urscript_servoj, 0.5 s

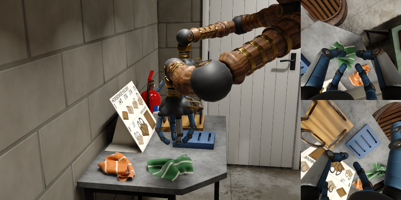R joints 68 81 -100 120 76 -86 -38, 565 -332 246, 0 -1 -100, -2 100 -1, 28, tips 0 -24 179, 140 0 162, 0 24 179, -137 0 164. L joints 47 71 -104 118 67 -88 3, 545 139 170, -1 0 -100, -33 94 1, 48, tips 0 35 178, 33 0 178, 0 -32 178, -33 0 178. Torso joints 490. Base. Camera 364 1432 682, 20 -94 -26, -98 -20 -3
servoj([1.1925, 1.4113, -1.7479, 2.1020, 1.3321, -1.5031, -0.6607]) # right
rq_move(218) # right
set_thumb([0.000, -0.024, 0.179]) # right
set_index([0.140, 0.000, 0.162]) # right
set_middle([0.000, 0.024, 0.179]) # right
set_ring([-0.137, 0.000, 0.164]) # right
servoj([0.8290, 1.2382, -1.8189, 2.0663, 1.1704, -1.5284, 0.0547]) # left
rq_move(193) # left
set_thumb([0.000, 0.035, 0.178]) # left
set_index([0.033, 0.000, 0.178]) # left
set_middle([0.000, -0.032, 0.178]) # left
set_ring([-0.033, 0.000, 0.178]) # left
set_torso([0.490])
set_base([0.000, 0.000, 0.0000])

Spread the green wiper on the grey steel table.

servoj([1.0217, 1.4280, -1.6826, 2.2323, 1.3923, -1.5849, -0.3921]) # right
rq_move(217) # right
set_index([0.145, 0.000, 0.158]) # right
set_middle([0.000, 0.025, 0.179]) # right
set_ring([-0.146, 0.000, 0.158]) # right
servoj([0.7728, 1.1157, -1.8824, 1.8728, 1.0343, -1.4291, 0.1228]) # left
rq_move(196) # left
set_thumb([0.000, 0.032, 0.179]) # left
set_index([0.033, 0.000, 0.179]) # left
set_middle([0.000, -0.033, 0.179]) # left
set_ring([-0.033, 0.000, 0.179]) # left
set_base([0.000, 0.000, -0.0002])
